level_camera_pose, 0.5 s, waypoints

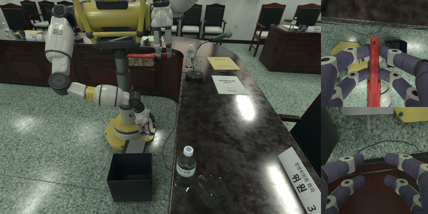R -85 970 1004, 28 96 9, 18 -14 97, 46, tips 29 -36 235, 29 36 234, -29 35 235, -29 -36 234. L 24 316 959, 8 100 1, -7 2 -100, 16, tips 30 20 234, 29 -21 234, -29 -21 234, -29 20 234. Camera 1359, 0 59 81, 100 -1 0
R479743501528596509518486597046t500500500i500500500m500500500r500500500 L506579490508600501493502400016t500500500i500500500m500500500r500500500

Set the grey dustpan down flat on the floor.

R479769501528596509518486597046i500501500 L506605490506600500493500400001t500481492i500528488m500525490r500474488
